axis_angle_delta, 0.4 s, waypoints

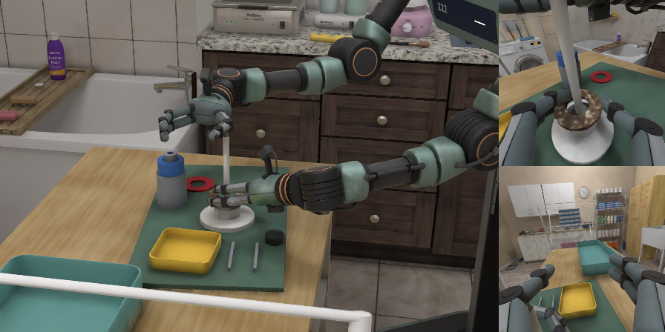R 727 48 206, 59 81 -4, 81 -59 -3, 79, tips 0 -49 146, 12 48 147, -12 48 147. L 650 51 72, 44 -83 -34, -90 -42 -15, 52, tips 0 35 145, 12 -23 145, -12 -45 147. Base. Camera 1071 1344 757, -30 -85 -42, -94 34 0

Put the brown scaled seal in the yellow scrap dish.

right position: -0.1 0.0 -1.0; rotation: -0.40 -0.92 -0.01 1.8; gripper: 7.9; thumb: 0.0 0.1 0.0; index: 0.0 0.1 0.0; middle: 0.0 0.0 0.0
left position: 0.3 0.1 -0.1; rotation: 0.28 0.96 0.02 0.6; gripper: 3.7; thumb: 0.0 -1.5 -0.3; index: 0.0 0.0 0.0; middle: 0.0 2.1 -0.2
base: 0.0 0.0 0.0
